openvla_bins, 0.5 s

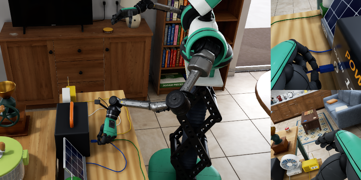R -84 -396 1906, -32 88 -35, -95 -28 15, 92, tips 15 -7 124, 21 100 125, 4 101 125, -12 101 122, -28 101 104. L -186 263 1590, -55 77 32, -28 -53 80, 0, tips 15 -38 105, 19 -52 107, 7 -45 64, -10 -42 57, -22 -41 52. Base. Camera 1980, 4 -84 -54

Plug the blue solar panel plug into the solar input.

128 128 128 128 128 128 190 128 135 128 128 122 128 128 122 128 128 122 128 128 125 129 128 128 128 128 128 128 22 128 138 132 126 117 131 128 128 134 128 129 133 128 129 132 128 128 128
